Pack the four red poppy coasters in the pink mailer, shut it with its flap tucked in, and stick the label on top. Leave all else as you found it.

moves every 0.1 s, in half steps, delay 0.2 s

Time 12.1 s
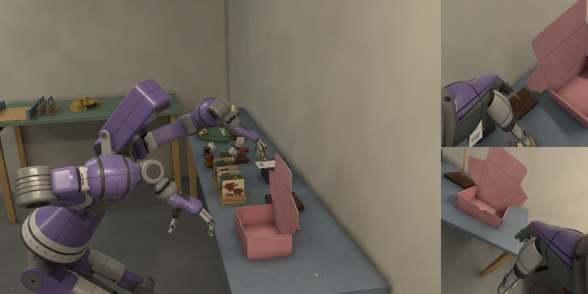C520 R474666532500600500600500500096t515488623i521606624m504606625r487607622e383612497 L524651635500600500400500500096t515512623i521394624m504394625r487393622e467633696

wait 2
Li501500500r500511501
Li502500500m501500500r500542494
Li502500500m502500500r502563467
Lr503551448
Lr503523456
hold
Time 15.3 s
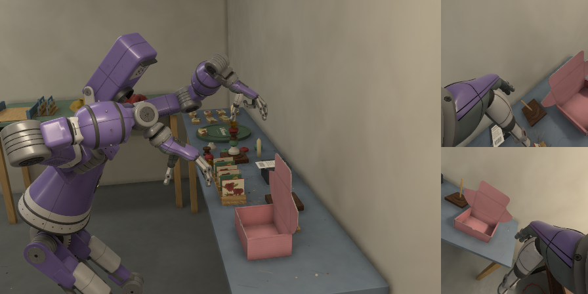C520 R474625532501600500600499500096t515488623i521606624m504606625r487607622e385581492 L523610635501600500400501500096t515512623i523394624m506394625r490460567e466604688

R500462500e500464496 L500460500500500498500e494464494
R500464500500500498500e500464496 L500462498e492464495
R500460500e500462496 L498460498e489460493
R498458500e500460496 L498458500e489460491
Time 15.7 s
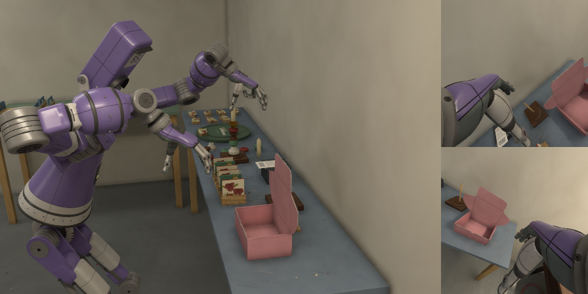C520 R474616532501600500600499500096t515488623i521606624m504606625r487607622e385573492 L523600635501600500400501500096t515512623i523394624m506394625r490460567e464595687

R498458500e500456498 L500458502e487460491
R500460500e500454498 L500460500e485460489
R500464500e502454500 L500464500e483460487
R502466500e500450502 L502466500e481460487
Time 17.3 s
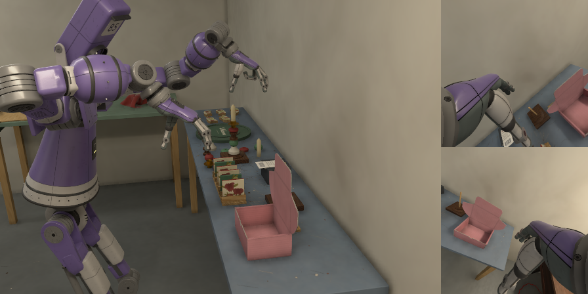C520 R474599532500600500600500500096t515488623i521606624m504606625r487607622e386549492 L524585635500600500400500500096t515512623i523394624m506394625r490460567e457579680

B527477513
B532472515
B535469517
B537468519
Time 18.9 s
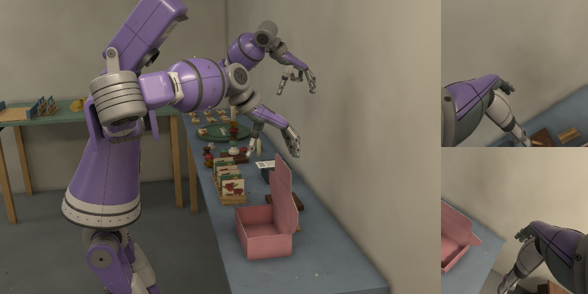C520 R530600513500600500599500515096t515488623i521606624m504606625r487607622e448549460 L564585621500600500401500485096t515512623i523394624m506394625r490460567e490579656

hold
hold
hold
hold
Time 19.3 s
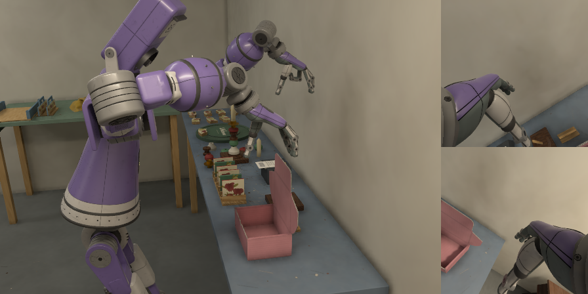C520 R529599513500600500599500515096t515488623i521606624m504606625r487607622e448549460 L563585622500600500401500485096t515512623i523394624m506394625r490460567e490579657

hold
L500504500500502500500i501502501
L490518507500510502500t500494501i501509501m500506500
L477536518498520502500t500489501i500514501m500512500
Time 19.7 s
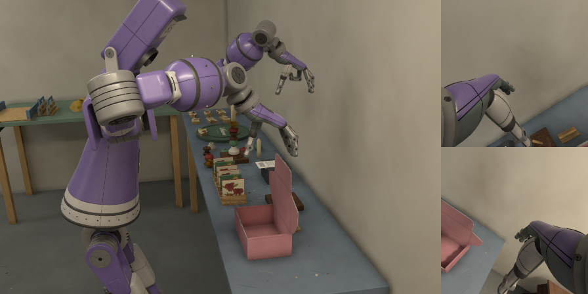C520 R529599513500600500599500515096t515488623i521606624m504606625r487607622e448549460 L563584622500600500401500485096t515512623i523394624m506394625r490460567e490579657

L460564531498536502500t500489501i500512500m500512500
L447586540498548504500t500488500i500510500m500512500
L439598542496554506500t500487500i500511500m500512500
L435602543496556506500t500488500i500512500m500512500
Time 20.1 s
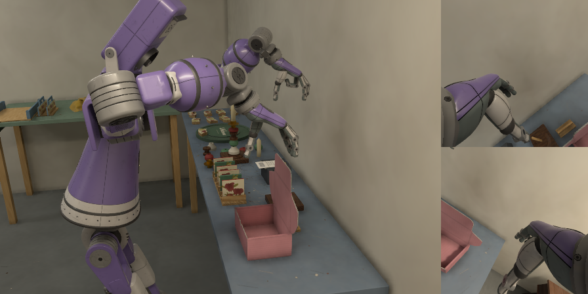C520 R529599513500600500599500515096t515488623i521606624m504606625r487607622e448549460 L558593625499600500400499501081t515502624i524408626m506404625r490460567e486587664

L435604543498556504500t500487500i500511500m500512500
L435602541498554502500t500489500i500512500m500512500
L433600539498552502500t500490500i500512500m500512500
L431602541498552502500t500491500i500506500m500512500
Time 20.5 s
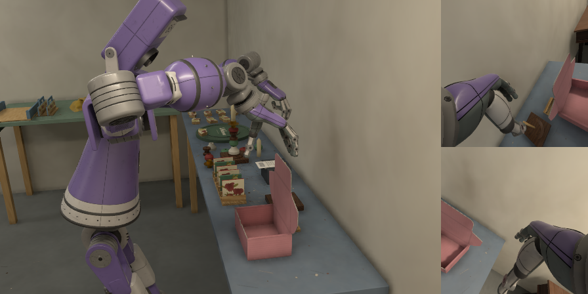C520 R529599513500600500599500515096t515488623i521606624m504606625r487607622e448549460 L544615635495600500409496542052t515488624i524422626m506419625r490460567e471603680

L431604541498552502500t500491500i500505500m500505500
L431604539498552500500t500497500m500504500
L430606535498552498500t500496500e431516523
L434602535498550496500t500498499i500503499m500503499r500500499
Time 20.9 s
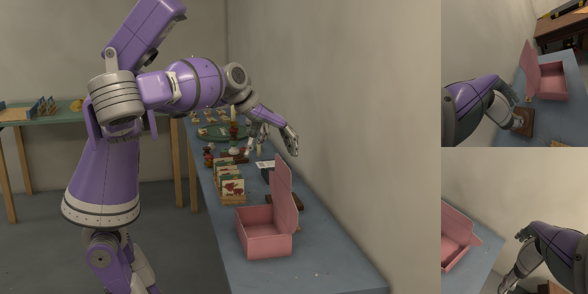C520 R529599513500600500599500515096t515488623i521606624m504606625r487607622e448549460 L529637643494600500432496573028t515476624i524432626m506433625r490460567e453612688

L438604532498550496500t501490497i499506498m500505498r500500498
L446602526500550496500t500499500i500500499m501500500r500499500
L461582519500542496500i500498501
L477556512500528496500r500500501
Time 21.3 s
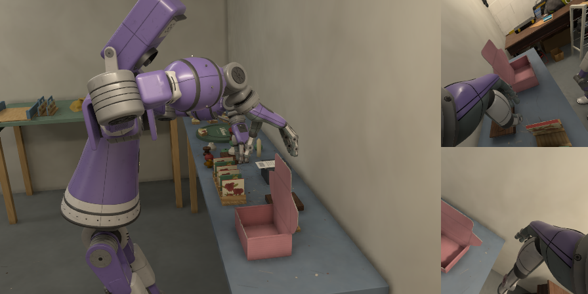C520 R529599513500600500599500515096t515488623i521606624m504606625r487607622e448549460 L515660651497600500465499594019t515471623i524437625m506436624r490460566e440616692

L490526505500512498500
L498508500500504500500
L500500500
hold
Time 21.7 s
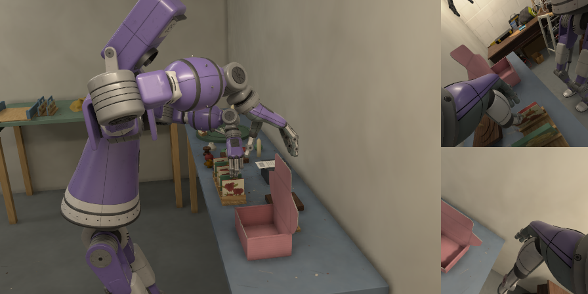C520 R529599513500600500599500515096t515488623i521606624m504606625r487607622e448549460 L509673654500600500486500599022t515472624i524435626m507435625r490460566e438620691

L500500500
L502510500
L504524500500498500500
L502530500
L502530500
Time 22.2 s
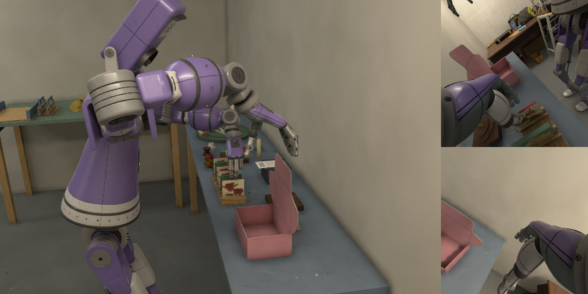C520 R529599513500600500599500515096t515488623i521606624m504606625r487607622e448549460 L509674654500600500487500599022t515472624i524435626m507435625r490460566e438620691

L500530500
L500530500
L500518500
hold
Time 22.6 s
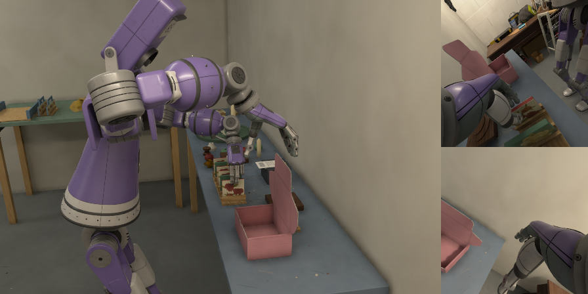C520 R529599513500600500599500515096t515488623i521606624m504606625r487607622e448549460 L509681654500600500486500599022t515472624i524435626m507435625r490460566e438623689

hold
hold
Lt500495500i500506500m500505500
hold
Lt500495500i500506500m499505500
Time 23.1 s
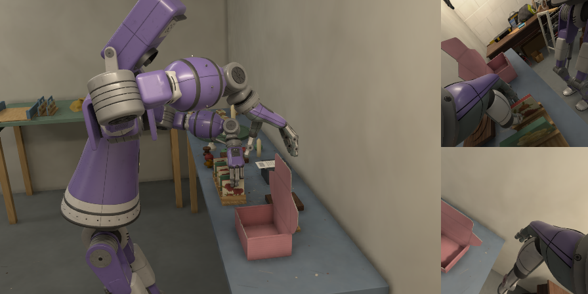C520 R529599513500600500599500515096t515488623i521606624m504606625r487607622e448549460 L509683654500600500486500599022t515472624i524435626m507435625r490460566e438624688

Lt500496500i500507500m499505500
Lt500496500i500506500m500505500
Lt500496500i500507499m500505500
Lt500501500i500502499m500505500
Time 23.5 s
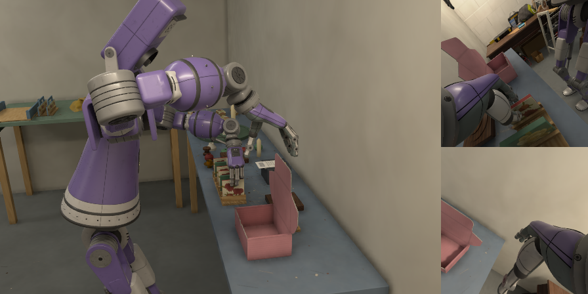C520 R529599513500600500599500515096t515488623i521606624m504606625r487607622e448549460 L509683654500600500486500599010t515466624i524442626m506441625r490460566e438624688

Lt500498499i499503499m500501499
Lt501489497i498506498m500503498r500500498
Lt502480493i498509497m500506496r500500497
Lt502476491i498512495m499509495
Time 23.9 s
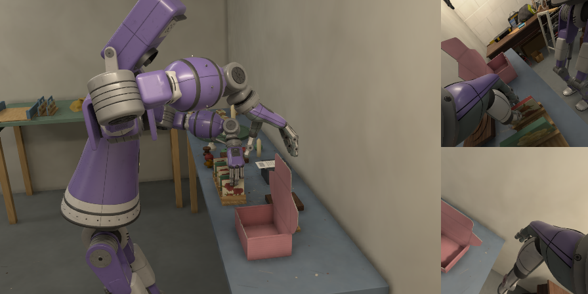C520 R529599513500600500599500515096t515488623i521606624m504606625r487607622e448549460 L509683654500600500486500599007t515467625i524445626m506445626r490460566e438624688

Lt502478491r500500497
L500492500i497513495r500500497
L500480500i496512495
L500468500r500500497
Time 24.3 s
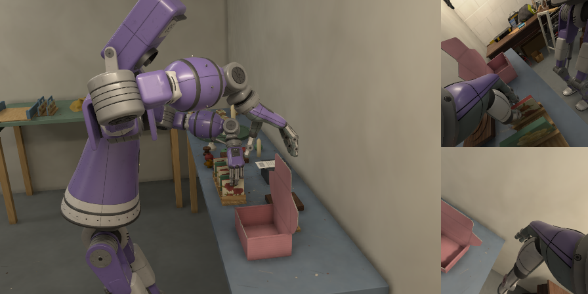C520 R529599513500600500599500515096t515488623i521606624m504606625r487607622e448549460 L509683654500600500486500599004t515464624i525446626m506445625r490460563e438624688

L500464500
L503464492506500500500r500499497
L508460475512500497500
L515460453518500497500
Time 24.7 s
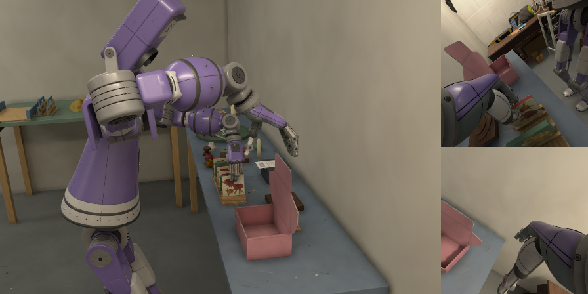C520 R529599513500600500599500515096t515488623i521606624m504606625r487607622e448549460 L509677654500600500486500599004t515464624i524445626m506445625r490460559e438621690

L525462428526502496500r499499498
L531470406530502496500
L534474389530500496500
L536478385530498496500r500499499
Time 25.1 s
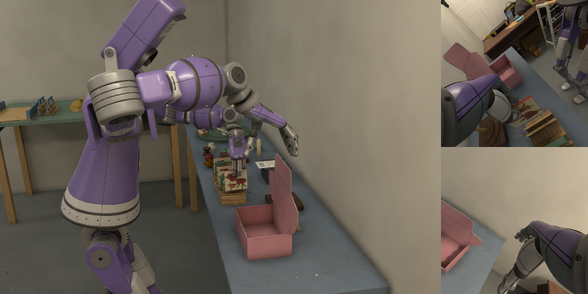C520 R529599513500600500599500515096t515488623i521606624m504606625r487607622e448549460 L513669645502599514486487598004t515464624i524445626m506445625r490459557e444620688

L534480383528496496500
L532484381528496496500
L532488379530496498500
L526494388532494500500
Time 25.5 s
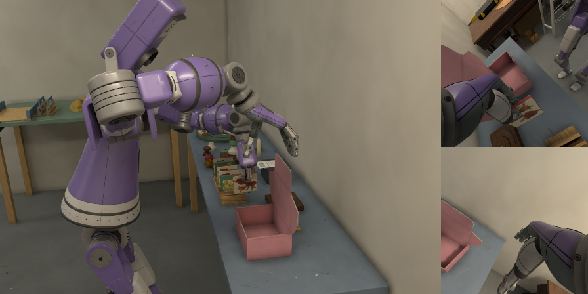C520 R529599513500600500599500515096t515488623i521606624m504606625r487607622e448549460 L520664621505593536484465592004t515464624i524445626m506445625r490457555e464624673

L521502402530494500500e571478391
L515508423528494500500e556468410
L510514447522496500500e537472431
L505518464518498501500
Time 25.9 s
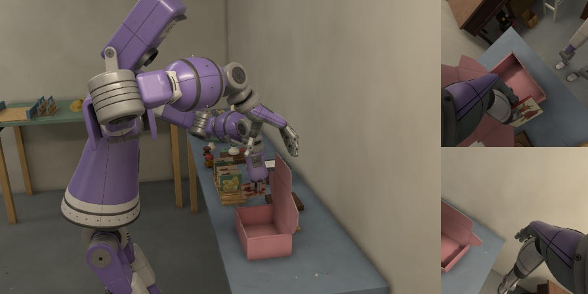C520 R529599513500600500599500515096t515488623i521606624m504606625r487607622e448549460 L526662597503582557480444581003t515464624i524445626m506445625r490457555e482621649

L504520474516498501500
L504520478516498501500
L503522482514498499500
L501524486514498499500
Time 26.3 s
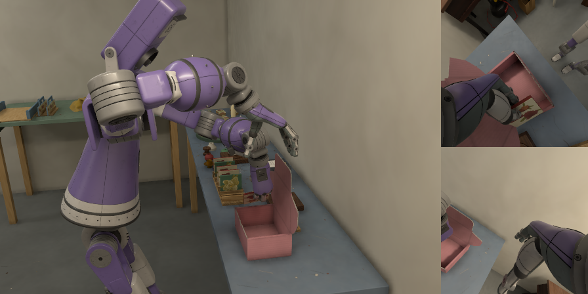C520 R529599513500600500599500515096t515488623i521606624m504606625r487607622e448549460 L528666588500572570479432570003t515464624i524445626m506445625r490457555e488618635

L501524488516498501500e505494462
L501518492512498501500e506492470
L500508496506500500500e501496488
L500502500
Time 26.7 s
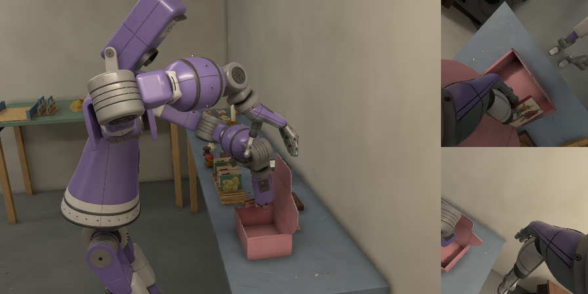C520 R529599513500600500599500515096t515488623i521606624m504606625r487607622e448549460 L528670585499563578478424561003t515464624i524445626m506445625r490457555e489617625

hold
hold
L502520498e502498496
L504542496e501500488
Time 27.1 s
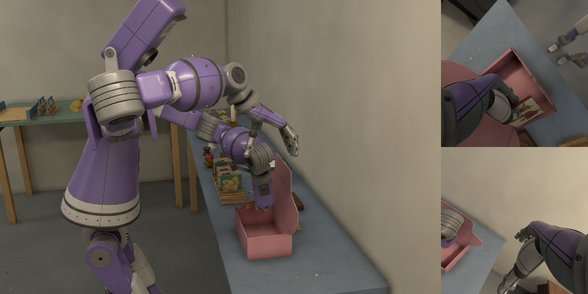C520 R529599513500600500599500515096t515488623i521606624m504606625r487607622e448549460 L528671585499560580478422559003t515464624i524445626m506445625r490457555e489616624

L506558494e497510480
L507564491e490518475
L506558494
L504548494
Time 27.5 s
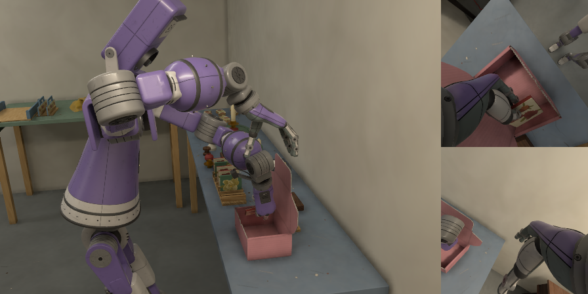C520 R529599513500600500599500515096t515488623i521606624m504606625r487607622e448549460 L529678584499560580478422559003t515464624i524445626m506445625r490457555e489617621

L504538494
L502526494
L500512496
hold
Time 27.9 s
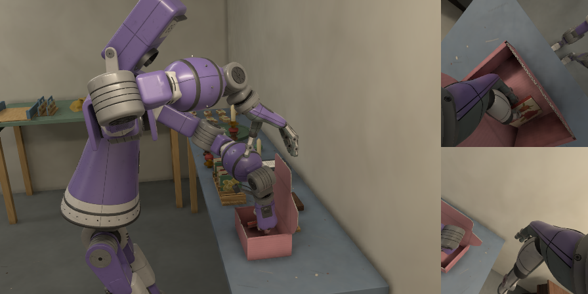C520 R529599513500600500599500515096t515488623i521606624m504606625r487607622e448549460 L530690583499560580478422558003t515464624i524445626m506445625r490457555e487621615

hold
L498508500490500499500t502484495i498510497m500507497
L498514498482502497500t501495499i499503499m500503499
L498516498478504496500t500501500i500499500m500500499
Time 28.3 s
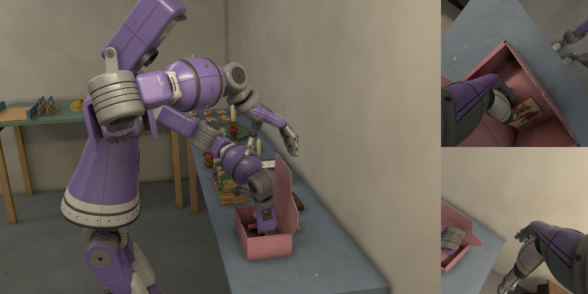C520 R529599513500600500599500515096t515488623i521606624m504606625r487607622e448549460 L530692582499560580478422559003t514463624i523446626m506444625r490457555e486621614

L498514498476504496500t501501500i500498500m499500499
L498514496474504496500t501502500i500498500m500500499
L500512494470506496500t501502500i500497500m500499499
L501510492468506496500t501505500i500493500m500496499r500501502
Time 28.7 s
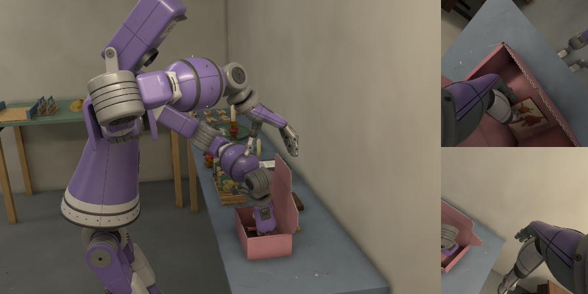C520 R529599513500600500599500515096t515488623i521606624m504606625r487607622e448549460 L530696581502572569477433571008t513465624i524444626m506441626r490457555e485624623

L501508492468506494500t502507500i500490500m500493499r500501505
L501500488468506494500t502507499i500492499m500494499r500502508
L503488486468506494500i500497499m500495499r500502506
L501468488474504496500t500501500m500499500r500501505
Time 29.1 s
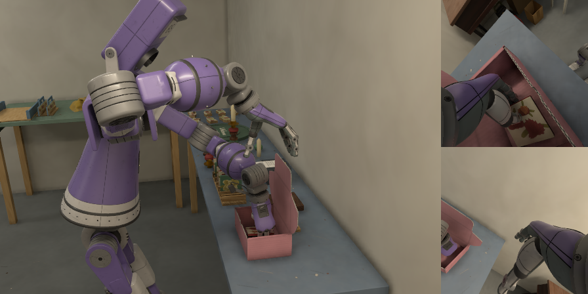C520 R529599513500600500599500515096t515488623i521606624m504606625r487607622e448549460 L530698579508586550479452585019t514471624i523438626m506436625r490458557e482628634

L495446490480504497500t500498501m500501501e501486536
L492426497t500497501m500502501r500500502
L488416507496500502500m500502500
L484420533494502506500
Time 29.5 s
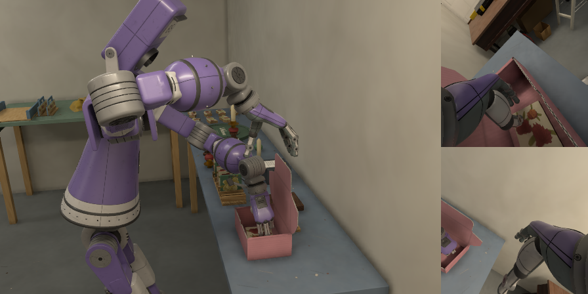C520 R529599513500600500599500515096t515488623i521606624m504606625r487607622e448549460 L530692575513594531481472594026t515474624i523434625m506433625r490460565e480628643

L482430561490502507500
L480448592491502509500
L480466612491504511500
L479478624489504509500
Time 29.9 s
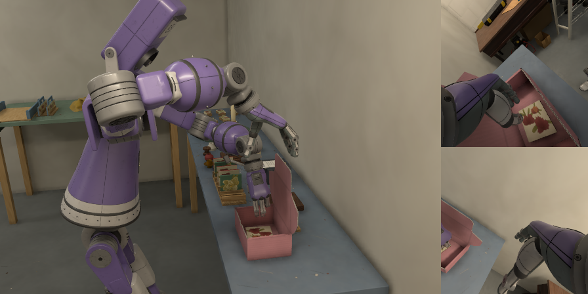C520 R529599513500600500599500515096t515488623i521606624m504606625r487607622e448549460 L527674582511596526483476596023t515472625i523434625m506434625r490460566e479623654

L479488624491502509500
L477492624492500507500
L477492622492500507500
L477494624492500507500e436468563
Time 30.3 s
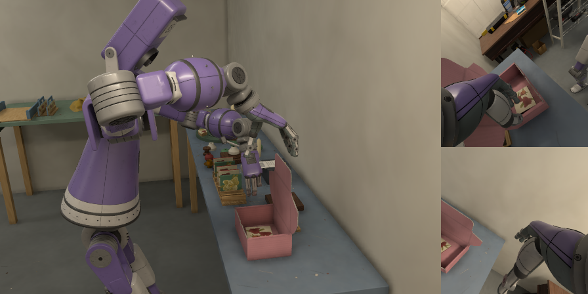C520 R529599513500600500599500515096t515488623i521606624m504606625r487607622e448549460 L522669607505598518486483598023t515472625i523434625m506434625r490460566e467619674

L477496624492500505500e438466557
L475498624494500504500
L472500618494500504500
L472502618492500503500
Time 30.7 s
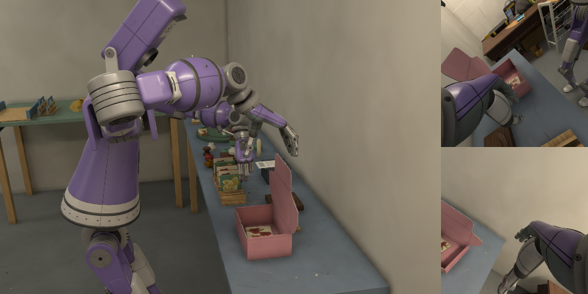C520 R529599513500600500599500515096t515488623i521606624m504606625r487607622e448549460 L517667634502599512487489598023t515472625i523434625m506434625r490460566e452612689

L473508622492498501500
L474516614492498501500
L473524606492498501500
L479528578494500500500
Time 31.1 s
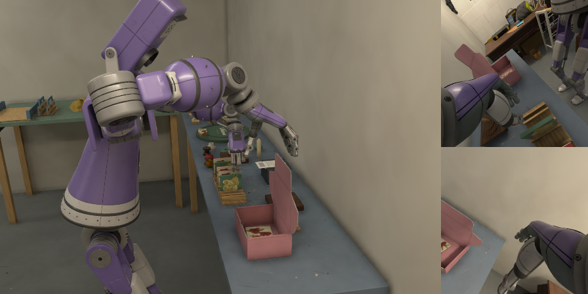C520 R529599513500600500599500515096t515488623i521606624m504606625r487607622e448549460 L510668660500600506487494599023t515472625i523434625m506434625r490460566e440607696

L487524549496500500500
L493514521
L500504504
hold
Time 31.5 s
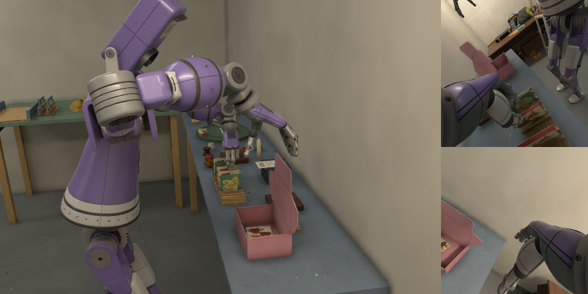C520 R529599513500600500599500515096t515488623i521606624m504606625r487607622e448549460 L506673678500600500486500599023t515472625i523434625m506434625r490460566e436607697

hold
L500512500
L500524500
L500530500
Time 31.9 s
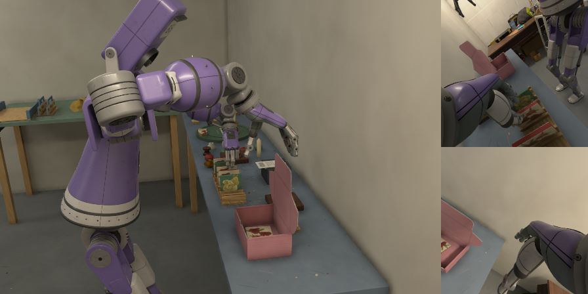C520 R529599513500600500599500515096t515488623i521606624m504606625r487607622e448549460 L506673679500600500486500599023t515472625i523434625m506434625r490460566e436607697

L500532500e508506495
L498532498
L500528500
L500518500
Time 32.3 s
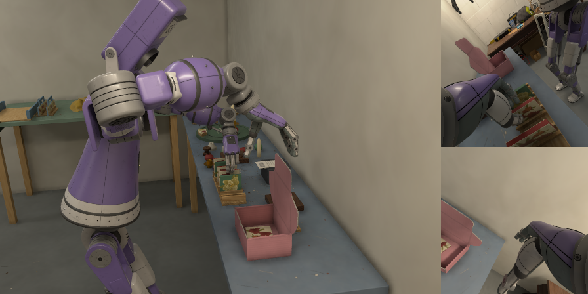C520 R529599513500600500599500515096t515488623i521606624m504606625r487607622e448549460 L506680679500600500486500599023t515472625i523434625m506434625r490460566e437609696

hold
hold
hold
Lt500495500i500504500m500504500
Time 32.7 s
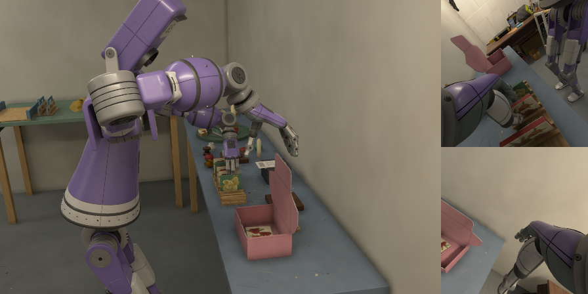C520 R529599513500600500599500515096t515488623i521606624m504606625r487607622e448549460 L506683679500600500486500599023t515472625i523434625m506434625r490460566e438611695

hold
Lt500495500i500504500m500504500
Lt499495500i500504500m500504500
Lt499495500i500504500m500504500
Lt500495500i500504500m500504500
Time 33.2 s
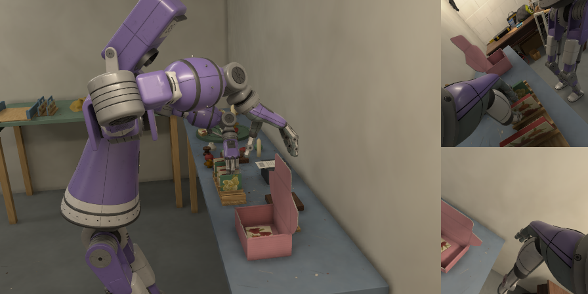C520 R529599513500600500599500515096t515488623i521606624m504606625r487607622e448549460 L506683679500600500486500599014t516468625i523438625m506438625r490460566e438611695

Lt500495500i500505500m500505500
Lt500499499i500501500m501500500
Lt501491496i499503498m500503498
Lt502482493i499506497m499506496r500500497
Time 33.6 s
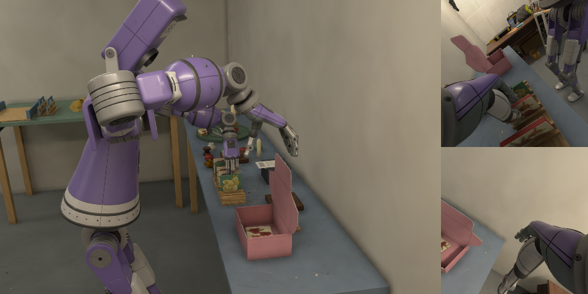C520 R529599513500600500599500515096t515488623i521606624m504606625r487607622e448549460 L506683678500600500486500599006t515464625i524443626m506443626r490460566e438611695

Lt502478491i498510496m499510495
Lr500500497
L500492500t502480492r500500497
L500478500
